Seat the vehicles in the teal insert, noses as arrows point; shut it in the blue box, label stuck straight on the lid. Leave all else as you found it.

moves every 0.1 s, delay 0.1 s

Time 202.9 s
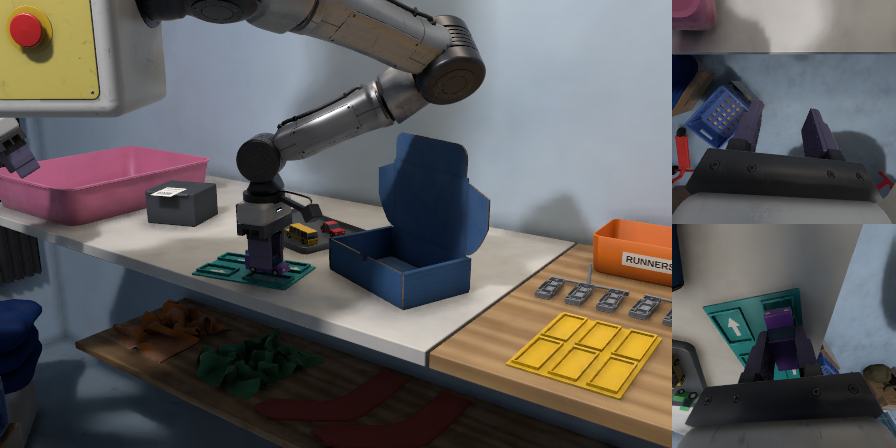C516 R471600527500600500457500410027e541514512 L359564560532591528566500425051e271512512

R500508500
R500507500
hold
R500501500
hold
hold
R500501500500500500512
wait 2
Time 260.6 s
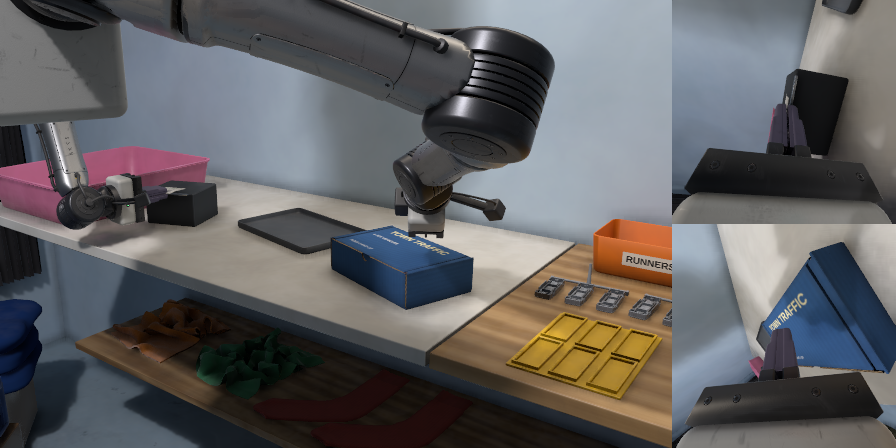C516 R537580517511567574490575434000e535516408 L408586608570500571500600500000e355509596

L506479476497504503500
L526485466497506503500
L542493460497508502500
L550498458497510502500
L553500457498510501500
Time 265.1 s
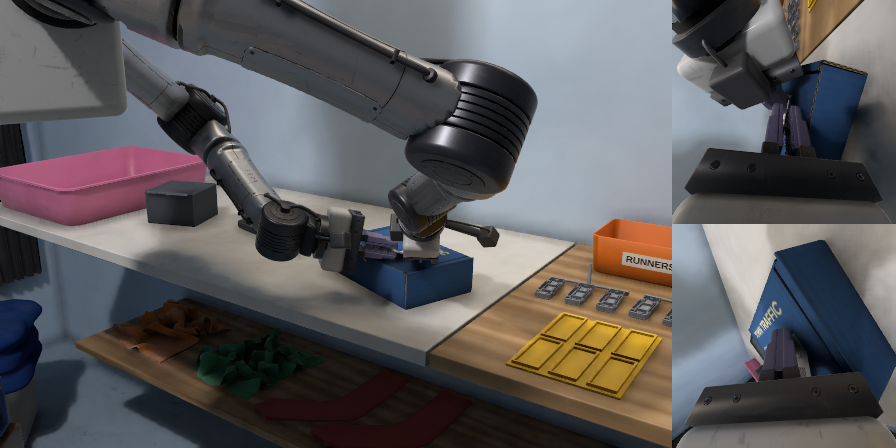C516 R536590517511566574490575435000e531524409 L524587512597520509481597488012e436543567

hold
L499500500
L493498500
L486497499
L479496499e492499508
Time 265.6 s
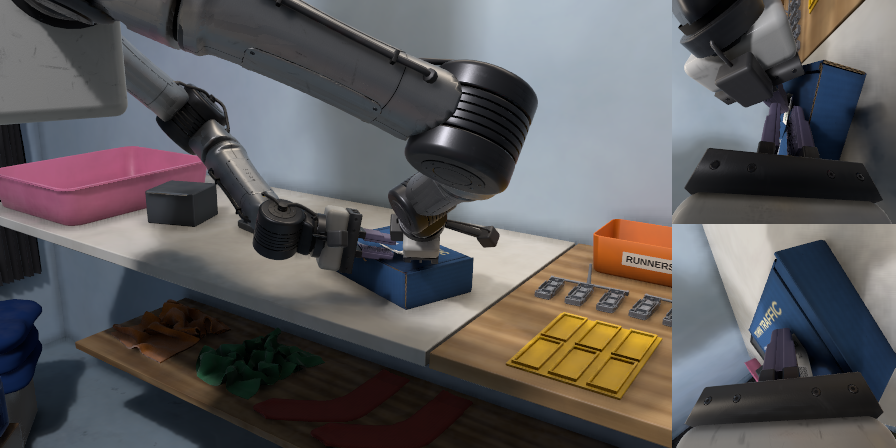C516 R536590517511566574490575435000e531524409 L522586511598520509481597488012e435543568

L475494499e490498510
L471491502e485498513
L469489504e482497515
L473490504e485497513
R499505499 L481492504500500500528
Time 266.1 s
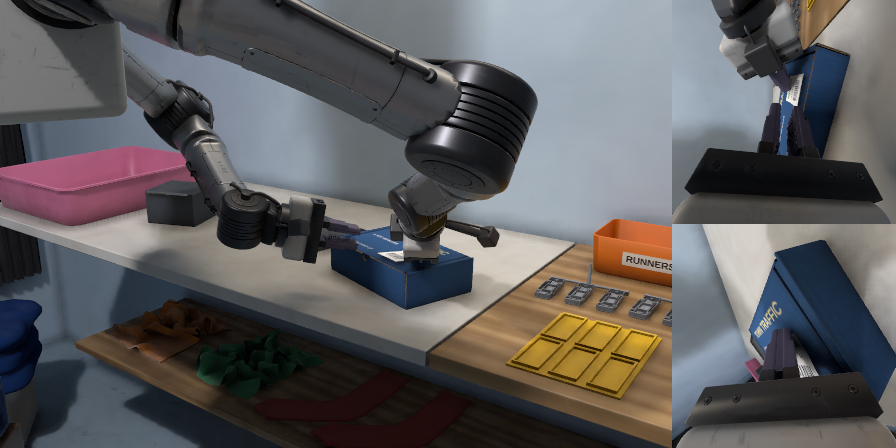C516 R536590517511566574490575435000e531524409 L508582512597520509481597488012e428542574

R498500499 L488493505
R495495498 L490493508
R486496497499500500500 L485490513
R480500496 L480486520
R485507497 L476484524e477483522
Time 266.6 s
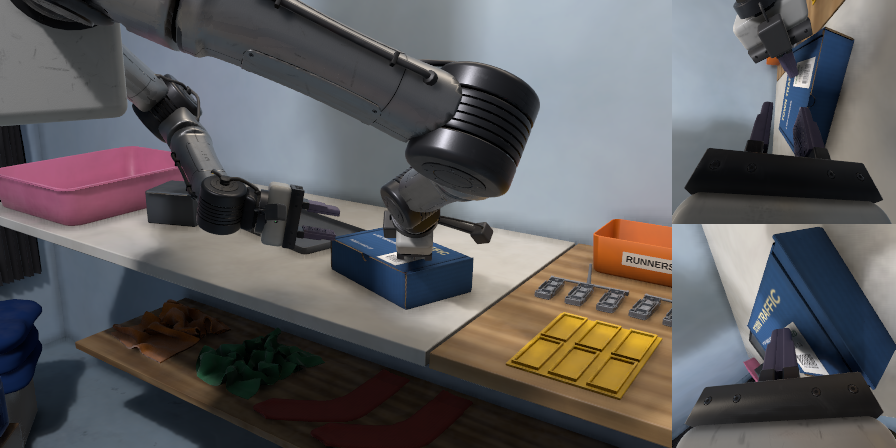C516 R532589516511567573490574434000e531524408 L500577517597520509481597488033e421539580

R494510499 L477484523e477482521
R500507500 L484487517e482486515
R500506500 L490492510
R500501499 L495497504
R498496498
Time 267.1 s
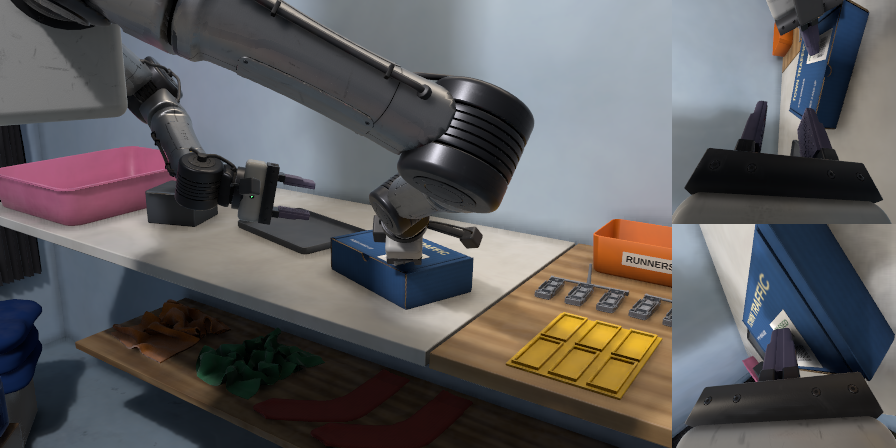C516 R529590516511566574490575434000e530527406 L490571526597521509481597488040e411531589

R492496495
R487499492
R489506493
R495510497
hold
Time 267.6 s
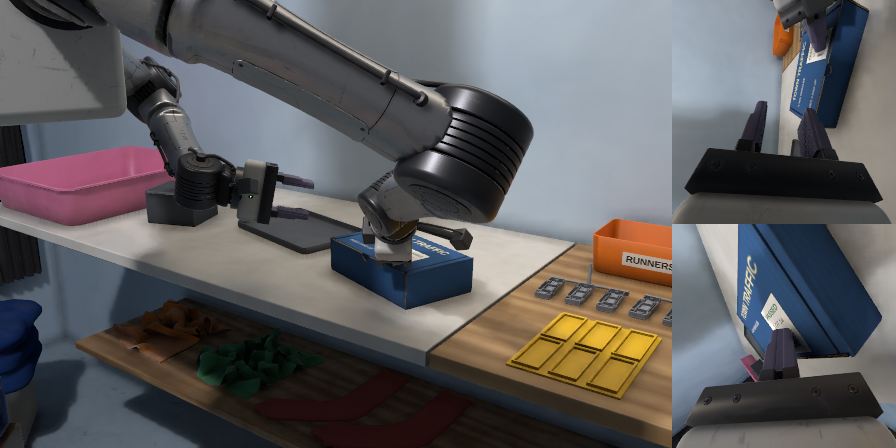C516 R525590513511567574490574434000e529529404 L490571526597520509481597488040e410531590

L500500501
R499507500
hold
hold
R500496500
R500485500499500500500
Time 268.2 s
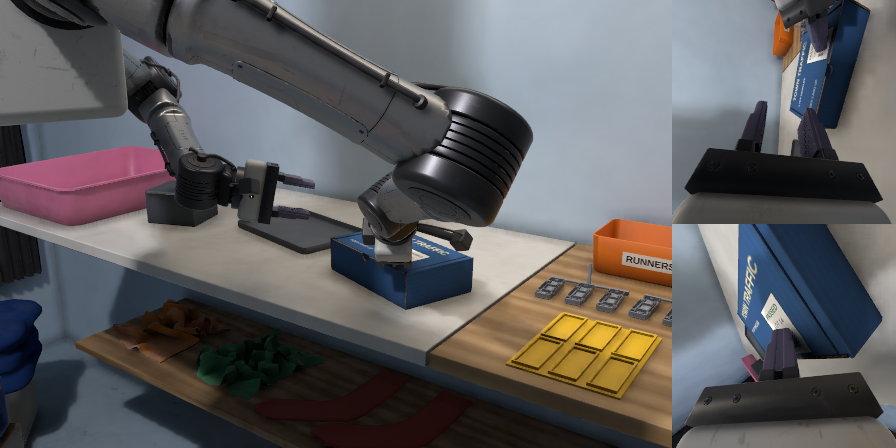C516 R525590513511566574490575434000e528530403 L491571526597520509481597488040e410531590

R500472499
R501466497500500500540
R500461494
R499459491
R500467491
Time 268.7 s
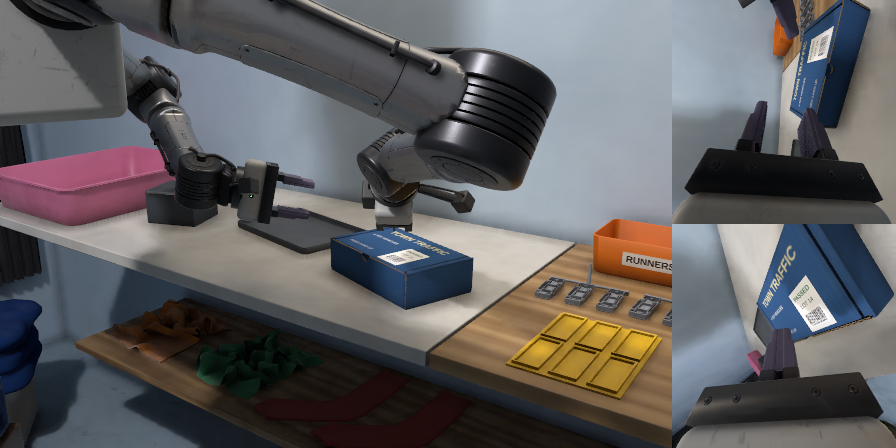C516 R525573511512567574490574434000e532521400 L490571526597520509481597488040e410531590

R500478494
R499489498
hold
hold
hold
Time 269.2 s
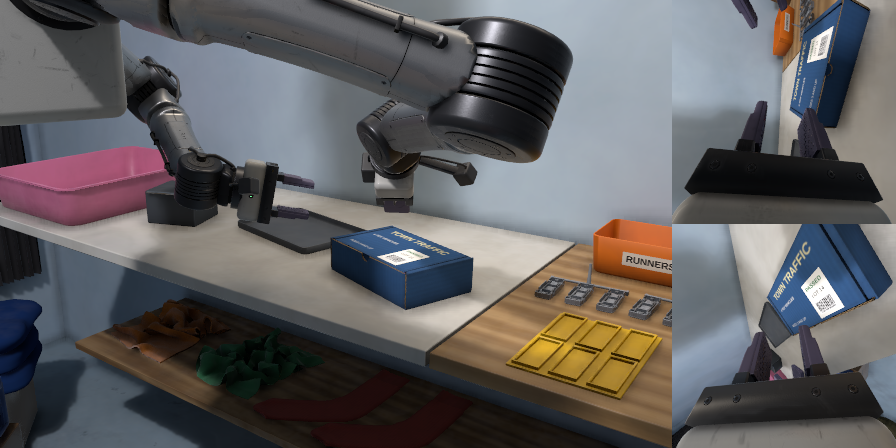C516 R525565509511567574490574434040e534514397 L490571526597520509481597488040e410531590

hold
hold
hold
hold
hold
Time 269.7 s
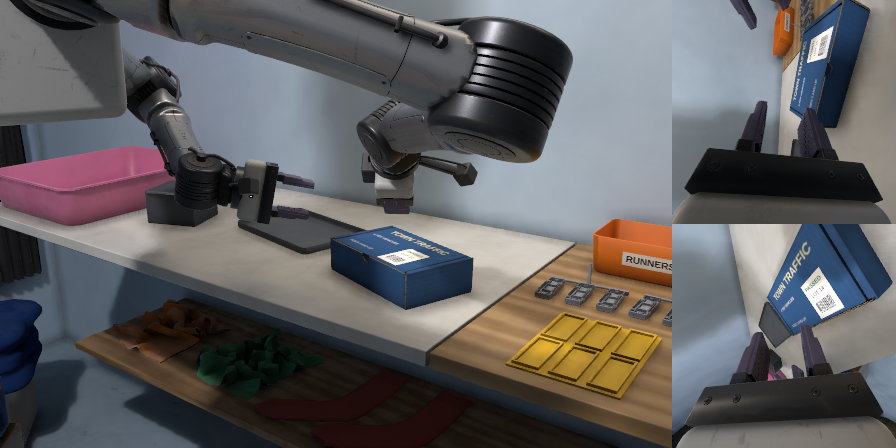C516 R525565509511567574490574434040e534514397 L490571526597520509481597488040e410531590

hold
hold
hold
hold
hold
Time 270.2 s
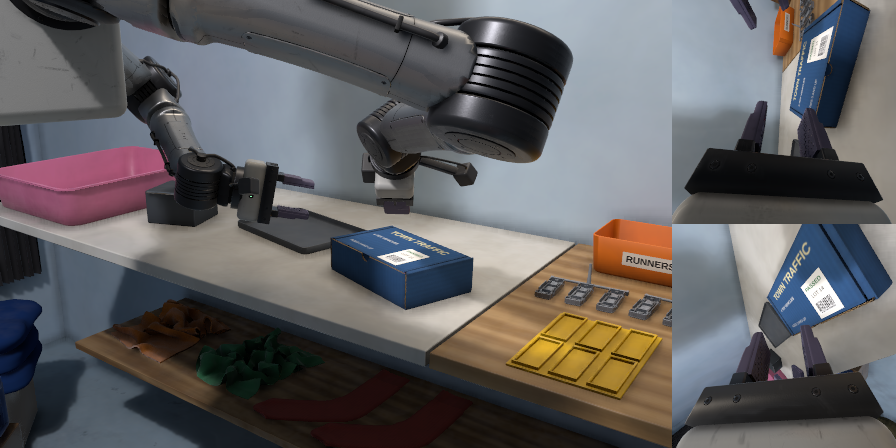C516 R525565509511567574490574434040e534514397 L490571526597520509481597488040e410531590

done
